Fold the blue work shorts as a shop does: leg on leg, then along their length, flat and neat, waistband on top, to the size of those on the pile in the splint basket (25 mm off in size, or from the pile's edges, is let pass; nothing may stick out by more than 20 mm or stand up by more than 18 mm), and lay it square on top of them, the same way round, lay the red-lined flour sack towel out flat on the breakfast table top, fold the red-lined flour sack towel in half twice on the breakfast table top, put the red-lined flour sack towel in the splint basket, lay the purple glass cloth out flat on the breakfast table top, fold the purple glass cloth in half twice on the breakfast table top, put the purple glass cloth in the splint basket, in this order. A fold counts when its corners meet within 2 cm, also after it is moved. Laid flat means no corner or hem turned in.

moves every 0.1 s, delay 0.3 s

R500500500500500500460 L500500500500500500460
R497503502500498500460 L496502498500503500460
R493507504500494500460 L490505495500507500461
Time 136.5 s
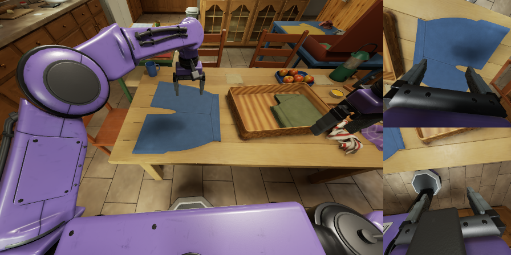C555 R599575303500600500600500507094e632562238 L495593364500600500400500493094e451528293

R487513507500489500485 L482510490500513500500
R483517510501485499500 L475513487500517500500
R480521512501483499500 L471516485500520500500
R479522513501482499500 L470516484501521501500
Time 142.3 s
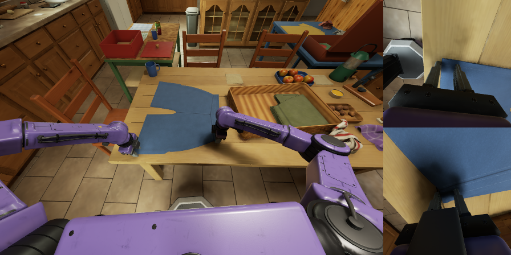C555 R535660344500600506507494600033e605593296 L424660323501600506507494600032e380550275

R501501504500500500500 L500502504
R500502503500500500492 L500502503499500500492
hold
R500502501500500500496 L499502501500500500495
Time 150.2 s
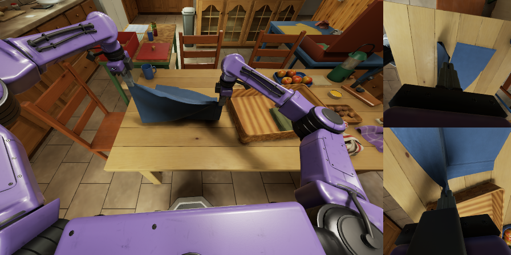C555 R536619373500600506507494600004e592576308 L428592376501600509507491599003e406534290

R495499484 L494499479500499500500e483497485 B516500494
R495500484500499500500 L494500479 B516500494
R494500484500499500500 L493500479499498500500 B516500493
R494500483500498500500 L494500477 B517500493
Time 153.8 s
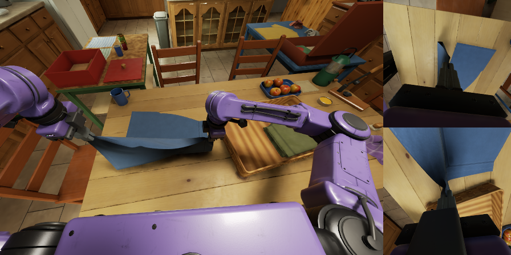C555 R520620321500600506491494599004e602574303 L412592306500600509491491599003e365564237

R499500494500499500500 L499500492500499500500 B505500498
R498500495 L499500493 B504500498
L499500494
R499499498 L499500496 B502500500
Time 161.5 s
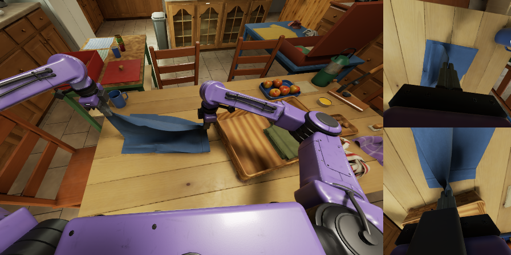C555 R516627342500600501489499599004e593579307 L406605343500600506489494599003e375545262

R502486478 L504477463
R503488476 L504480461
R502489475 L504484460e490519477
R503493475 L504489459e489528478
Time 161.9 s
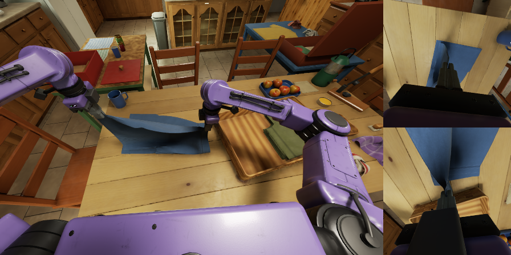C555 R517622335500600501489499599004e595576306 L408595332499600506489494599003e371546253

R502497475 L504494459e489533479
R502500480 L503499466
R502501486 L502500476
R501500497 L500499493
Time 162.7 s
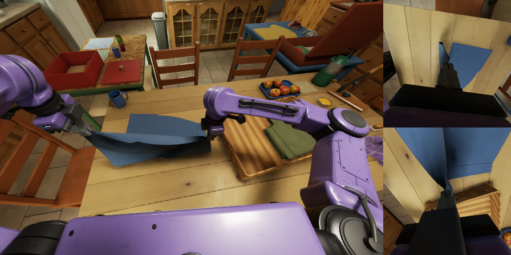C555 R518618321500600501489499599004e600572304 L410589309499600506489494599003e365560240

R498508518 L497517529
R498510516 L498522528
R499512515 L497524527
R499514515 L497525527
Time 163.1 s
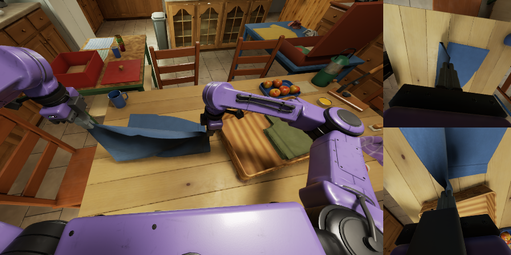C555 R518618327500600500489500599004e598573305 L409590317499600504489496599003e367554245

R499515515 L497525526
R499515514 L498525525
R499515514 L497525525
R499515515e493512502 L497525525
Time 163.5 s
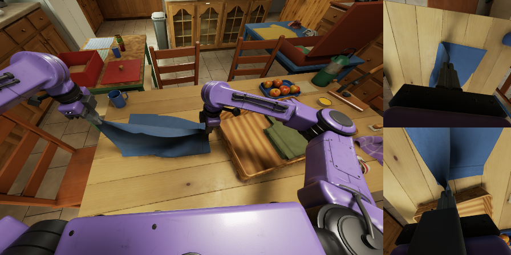C555 R517622333500600500489500599004e596576306 L408598327499600504489496599003e369551251

R498515514 L497526526
R499515515 L498526526
R499514515 L498526526
R499514515 L498525526
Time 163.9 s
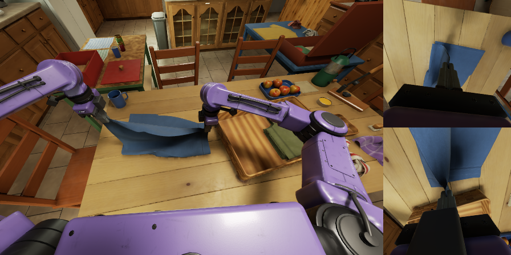C555 R517627338500600500489500599004e594579307 L407607336499600504489495599003e371550258

R499514514 L498525525
R498515514 L497525526
R499515515e493511501 L497525526
R499515515e491510502 L497525526
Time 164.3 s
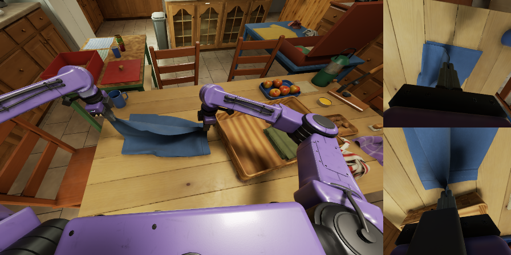C555 R516632342500600500489500599004e592582307 L406615344499600504489496599003e374550265

R499514515e492511501 L498525525
R499514514 L497525525
R499514514 L497525526
R498515514 L497525526
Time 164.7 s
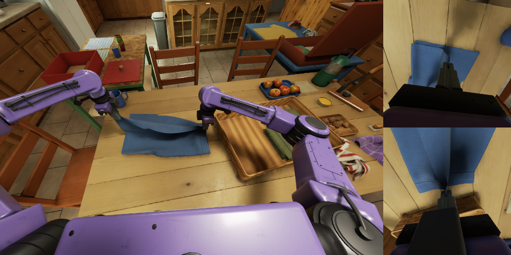C555 R515638348500600500489500599004e589586308 L405624354500600504489495599003e378552274

R498514516 L498525527
R498515515 L498525526
R499514515 L498524526
R499514515e489509501 L497524526
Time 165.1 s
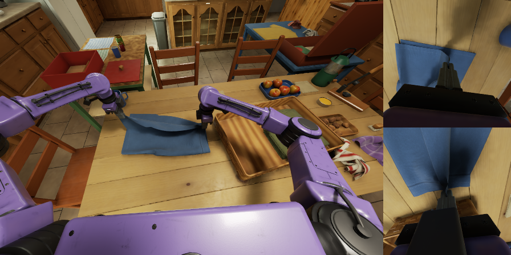C555 R515643353500600500489500599004e586588309 L404633363500600504489496599003e384555282

R499513515 L497523526
R499511512 L498520521
R499508509 L498514516
R500504505 L499507508
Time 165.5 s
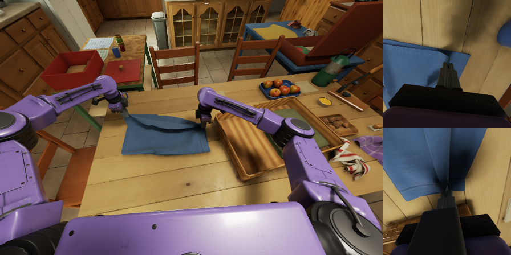C555 R514648359500600500489500599004e582590309 L403642372500600505489495599003e391561290

hold
L500500500
hold
hold
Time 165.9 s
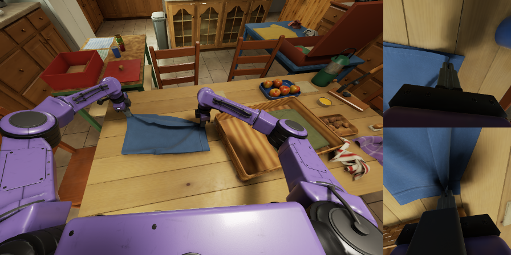C555 R514652362500600500489500599004e579592309 L402648378500600505489495599003e397567295

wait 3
R500500500 L500500501
R500501502497500500500 L500503503
R499503504495500499500 L500507506
R499506507492500499500 L499511509
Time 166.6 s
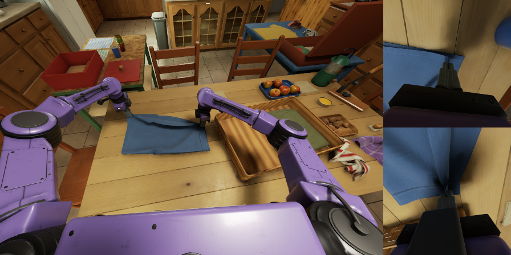C555 R514652362500600500489500599004e579592310 L403648378499600505489495599003e397567296

R499508509490500499500 L498514512
R500509509488500499500 L498515514499500500500
R499509509487500499500 L499515514497500500500
R500507507489500499500 L499512510
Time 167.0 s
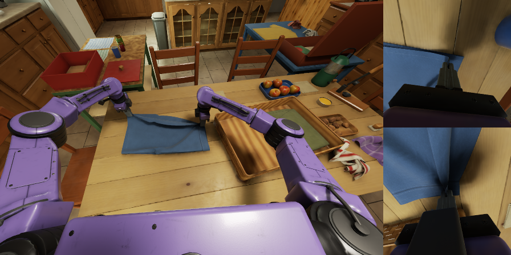C555 R514652364501600495489505599004e576592311 L402650380500600505489495599003e400569297

R500505505491500499500 L500508505498500500500
R500502503
L500501500
R500500500
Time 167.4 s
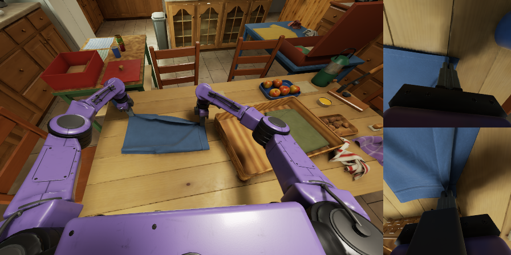C555 R513656367502598480489520597004e565591313 L402655384500600502489498599003e412579302

hold
hold
hold
hold
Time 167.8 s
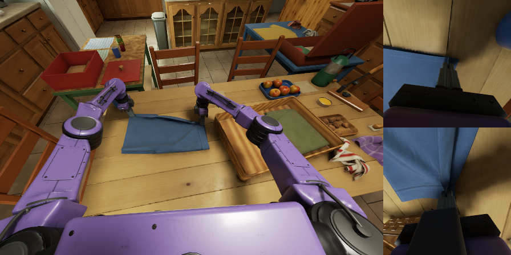C555 R513656367502597476489524597004e561591313 L402656385500600501489499599003e416581303

R500500500500500500532 L500499500499500500533
hold
L501500500
hold
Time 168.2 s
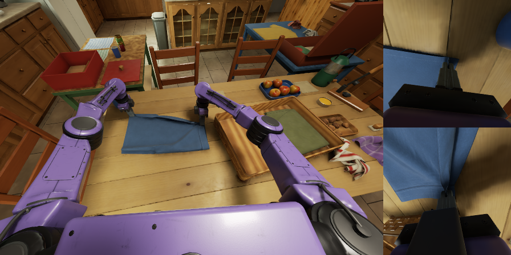C555 R513656367502597476489524597004e561591313 L402656384500600501489499599008e416581303

hold
R500498499
R500497500 L500498500e494497498
R500494500 L500495500e490493498
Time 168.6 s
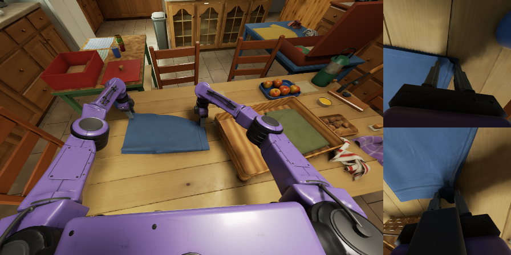C555 R513656367502597476489524597036e561591313 L402656384500600500489500599036e419583304

R500492500 L500491500
R500488499 L500488500
R500486499e503497501 L500485499
R500485500e502497501 L500485500
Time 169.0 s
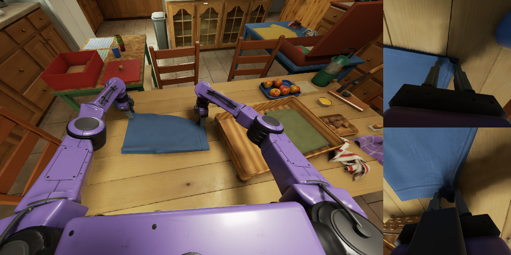C555 R513655367502597476489524597036e561591313 L402655384500600500489500599036e418583303

R500487500 L499487499
L500493500
R500496500
hold
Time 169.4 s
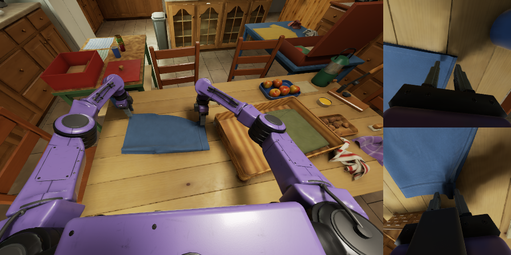C555 R513651367502597476489524597036e562590313 L402650384500600501489499599036e413578303

hold
hold
R501498495500505500509 L504497498500501500509
R502496489500509499500 L510493496
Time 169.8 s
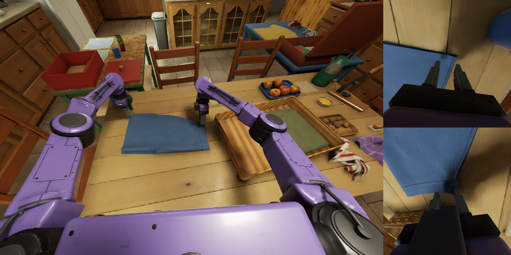C555 R513649367502597476489524597036e563589313 L402649384500600500489500599036e412577303

R503494483500515499500 L517489494499502500500
R503493478500518500500 L522486493498502500500
R503492477500521500500e533500494 L525486492498503500500
R504493477500522500500e532500493 L526487492498503500500
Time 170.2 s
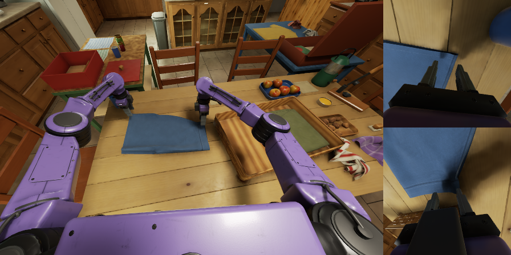C555 R514649366501597476494524597045e565589313 L403649384500600500490500599045e410575302

R503494477500522499500e528500493 L528489491498503500500
R503494478500522500500e528499492 L529490491497502500500
R503496479500521500500 L530492490497502500500
R503497481500521500500 L532494491498502500500
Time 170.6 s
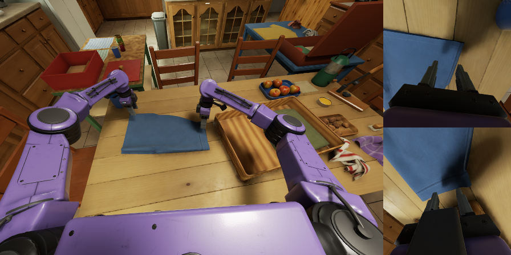C555 R515646358496597478520523595045e576588312 L412643381500600498493502600045e407569301

R503498482500521499500 L533497490498503500500
R502498482500522499500 L534499490497504500500
R502499483500522500500e520498491 L535500489497504500500
R502501483500521500500e519501490 L536500488497504500500
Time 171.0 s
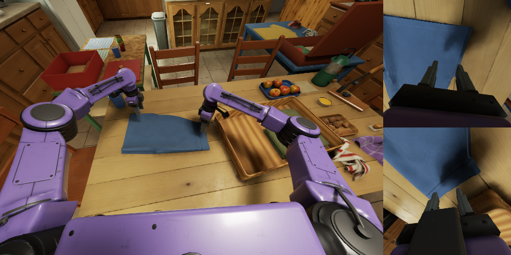C555 R516644350491598480544522587045e585588309 L423641378499600496496504600045e407565301

R503501484500521500500e518501490 L538499488497504500500
R503501484500521500500e516499491 L539499488497504499500
R503500485501521500500e516498491 L541500488497504499500
R502501485500521500500e515498491 L542501487497504500500
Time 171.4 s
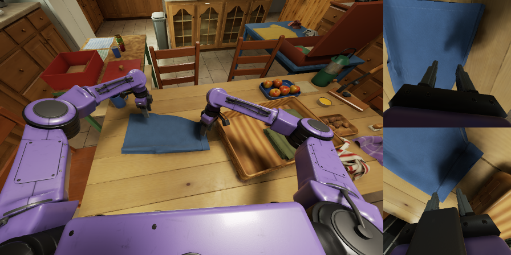C555 R517644344486598484565521573045e593587306 L435641374499600492501508600045e410563302

R502501486500521499500e515497491 L543501487497504500500
R502502487500521499500e512498492 L544500486497504500500
R502502487501521499500e511500492 L545500486497504500500
R502503487501521500500e511499492 L547501485496504500500
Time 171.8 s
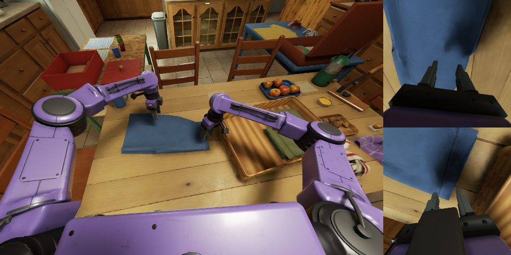C555 R518644339483598488582521553045e598586303 L450641370499599489506511599045e415562304

R502504488501522500500e511499492 L548502486496504500500
R503504490500521500500 L548502486497503500500
R502504492500517500500 L540501488498503500500
R501503494500512500500 L529500491
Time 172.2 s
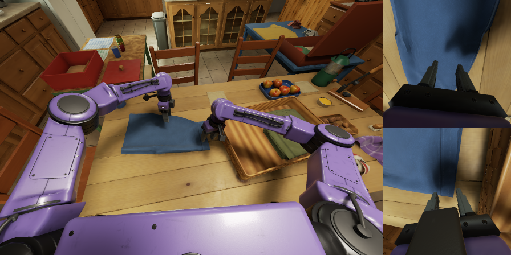C555 R518645335481598494593520531045e603586300 L466641365498599485510516598045e423562306

L515500496
L506500498
hold
R500500500500500500500
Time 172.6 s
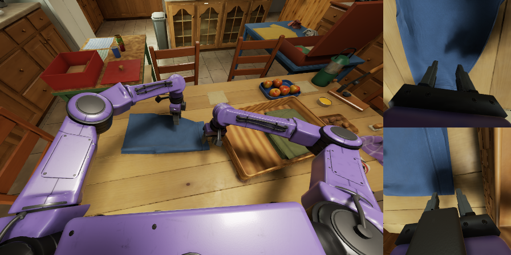C555 R519647332481598498597519512045e605585298 L479641362497598482513518597045e432563307

L500500500
hold
R499500500 L501500500 B500500498
R497500499 L502500500499501500500 B501500495
R496500499 L505500500e504507501 B502500491
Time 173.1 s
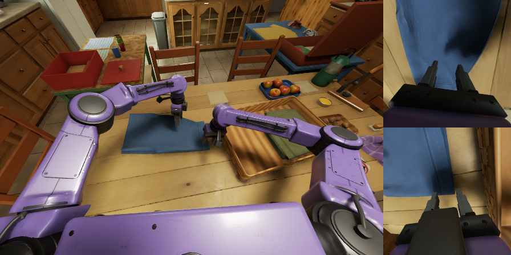C555 R519647332481598498598519511045e606585298 L480641361497598482513518597045e433563307

R496499498500499500500 L508500501500502500500e506506501 B502500488
R495500498500498500500 L509500501500502500500 B503500485
R493500497500497500500 L508500501 B503500482
R490500497500497500500 L508499501500502500500 B504500480
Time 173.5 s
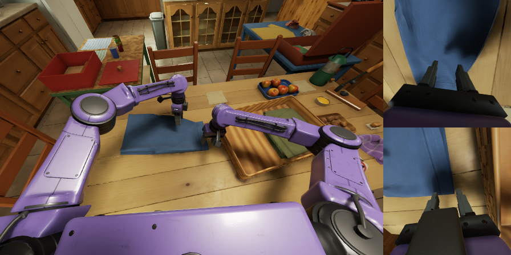C555 R518647331481598498598519511045e605585299 L481641362497598481514519597045e434564307

R487500498500497500500 L507500501 B504500478
R485500497500496500500e488503508 L507500501 B505500477
R484500497500496500500e487505508 L505500501500501500500 B505500476
R482500496500495500500e486506508 L504500500 B505500476
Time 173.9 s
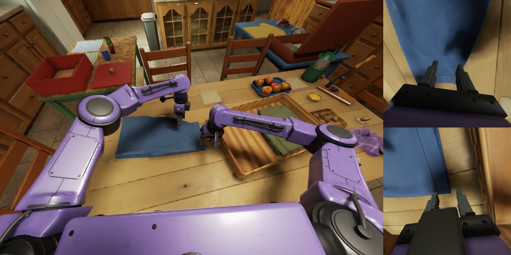C555 R515647330481598498597519514045e603585300 L484641362497598482517519597045e436565307

R482499497500495500500 B504500476
R481499496500495500500 B504500476
R481499496500495500500 B504500477
R481500496500495500500 L498500500 B504500479
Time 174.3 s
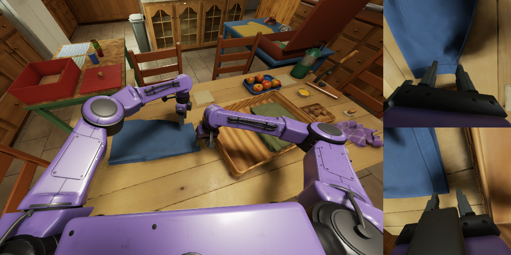C555 R511647329481598497597519518045e599586302 L485641362496598482518519597045e439566307

R482500497500495500500 L496500500500499500500 B504500482
R483500497500495500500 L494500500 B503500485
R484500497500496500500e488504505 L493500499 B502500488
R486500498500497500500 L492500499500499500500 B501500491
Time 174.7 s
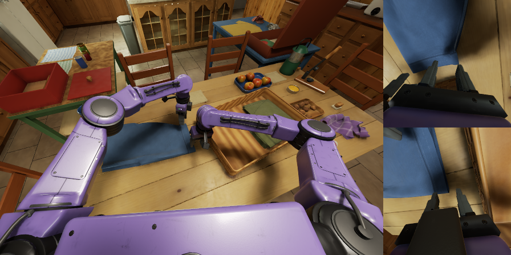C555 R504647328482598496595519524045e594587305 L486641362496598482518519597045e439566307

R489500498500497500500 L492499499500498500500 B501500495
R491500499 L491499499
R492500500500498500500 L491500499500498500500
R494500500 L492500499
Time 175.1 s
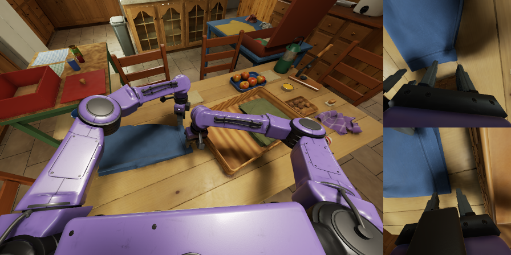C555 R498647327482598494594519529045e589588308 L483642362497598482516519597045e436565307

R496499500500499500500 L494500499500498500500
hold
hold
hold
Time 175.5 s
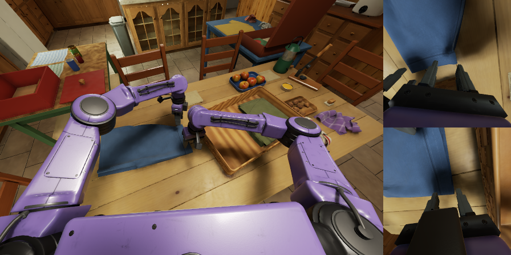C555 R495647327482598494593519531045e586588309 L480642361497598482514519597045e434564307

R500503500 L501505501
R500507499 L501511501
R500511499 L502519503
R500514499 L502522504
R500515500 L503525504
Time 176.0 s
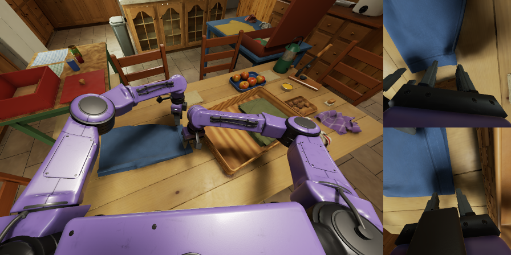C555 R495647327482598494593519532045e586588309 L480642362497598482513519597045e433564307

R500515500 L503525504
R500512500 L503521503
R500510499e499508498 L501515502500500500500
R500509499 L501512501
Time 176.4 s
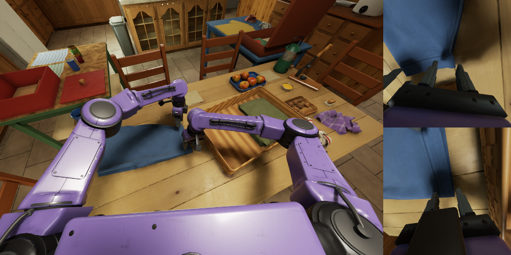C555 R495651327482598494593519532045e585589309 L480649363497598481513519597045e436569307

R500510499 L500512500
R500510500 L500511500
R500510500 L500509500
R500507500 L500507500
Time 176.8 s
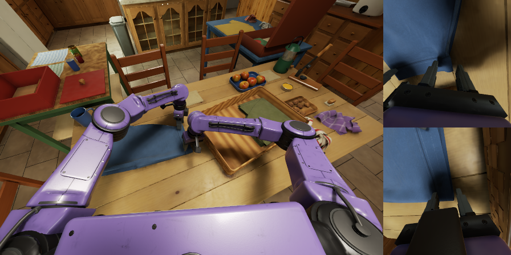C555 R495655327482598494593519532045e585592308 L481655364497598481513519597045e440573307

R500505500 L500505500
L500503500
R500502501
hold
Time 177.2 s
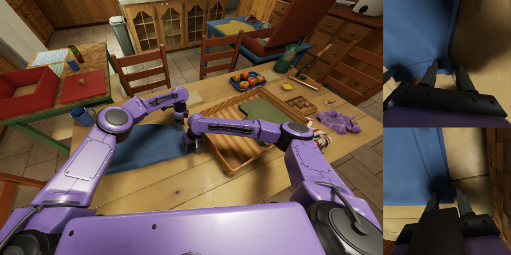C555 R495659327482598494593519532045e585593308 L481659364497598481513519597045e441576307

hold
R498502500500500500460 L500503498499500500460
R495502499500500500460 L499503495499500500460
R494502498500500500470 L499503493499500500464
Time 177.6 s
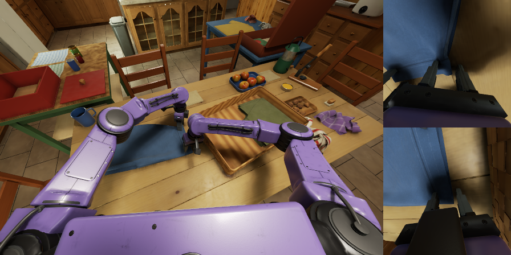C555 R495659327482598494593519532044e585593308 L481659364497598482513519597044e441576308

R494501498 L498502494
R495501498 L499503496
hold
R498500499 L499502498
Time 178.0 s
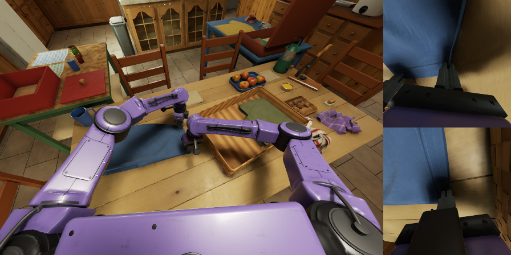C555 R494659327482598494593519532002e584593308 L481659362497598481513519597004e440575308

R499499500 L500501499
R499498500 L500500499
hold
hold
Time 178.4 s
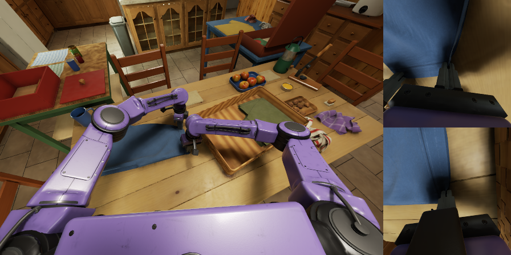C555 R493659326482598494593519532002e583593309 L481659362497598481513519597004e438574307

hold
R500496500e500501499 L499497499501502500500
R500493500500500499500e499500500 L499494499502503500500
R500488500501500498500 L499489499502504500500
R500486500501500497500 L499487499503505499500e489489501
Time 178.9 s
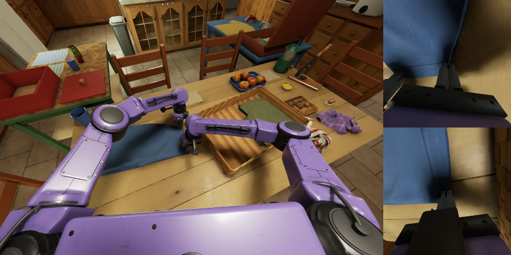C555 R492659326482598494593519532002e582593309 L481659361497598481513519597004e438574307

R499484500501500496500 L499484500503506499500e489489500
R500485500501500496500 L500484499503506499500e488488499
R499484500501500496500 L500483500503506499500e489489499
R500485500501500497500 L500484499503505499500e491486499
